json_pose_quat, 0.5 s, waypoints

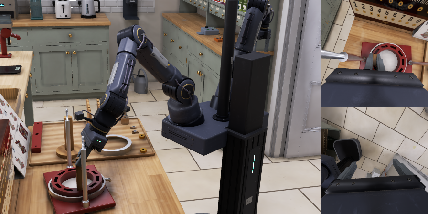R 182 -566 1167, 0 0 -100, 0 -100 0, 110. L -43 771 1023, 18 51 -84, 94 -34 0, 9. Base. Camera -1135 1437 1704, 68 -64 -36, -68 -73 3
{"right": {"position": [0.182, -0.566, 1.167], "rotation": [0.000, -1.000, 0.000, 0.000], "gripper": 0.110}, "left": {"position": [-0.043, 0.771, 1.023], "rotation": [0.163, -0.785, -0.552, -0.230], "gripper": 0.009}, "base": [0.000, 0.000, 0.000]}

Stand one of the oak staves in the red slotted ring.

{"left": {"position": [-0.044, 0.771, 1.010], "gripper": 0.000}}
